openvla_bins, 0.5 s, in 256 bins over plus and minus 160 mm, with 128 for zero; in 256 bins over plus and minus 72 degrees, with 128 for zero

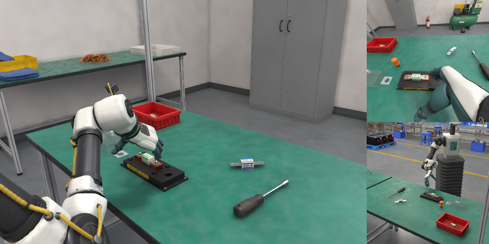R -139 79 906, -37 60 71, 87 -5 49, 96, tips 15 -12 123, 21 106 124, 4 106 126, -13 106 122, -28 104 102. Base. Camera 513, -4 -94 -35

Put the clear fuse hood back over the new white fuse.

56 120 157 139 96 118 254 128 128 128 128 128 128 128 128 128 128 128 128 128 128 128 128 128 128
